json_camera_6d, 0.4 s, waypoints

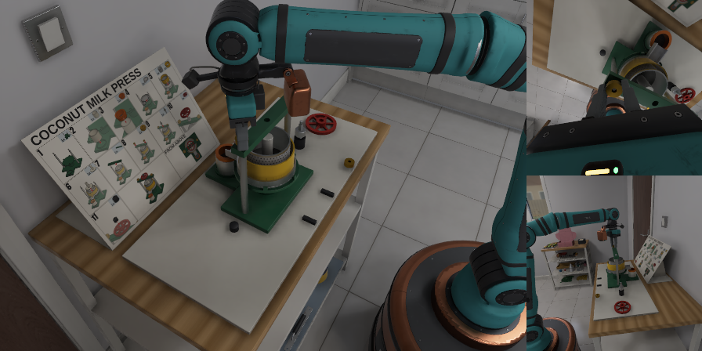R -42 -73 816, 1 69 72, -14 -72 68, 27. Camera 792, 0 -69 -72
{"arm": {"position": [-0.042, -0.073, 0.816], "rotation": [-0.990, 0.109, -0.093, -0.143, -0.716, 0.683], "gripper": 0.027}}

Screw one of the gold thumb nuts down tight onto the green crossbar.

{"arm": {"position": [-0.043, -0.073, 0.816], "rotation": [-0.744, 0.485, -0.459, -0.668, -0.533, 0.519], "gripper": 0.042}}
